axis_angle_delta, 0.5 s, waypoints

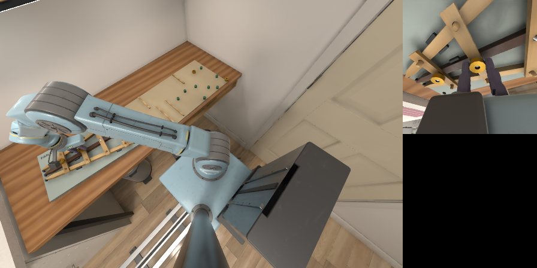R 559 399 934, 0 0 -100, -38 -92 0, 25. Base. Camera -17 140 1547, 30 -32 -90, -72 -69 0

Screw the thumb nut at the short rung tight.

position: 0.8 -1.1 0.0; rotation: 0.00 0.01 -1.00 67.2; gripper: 0.0
base: 0.0 0.0 0.0
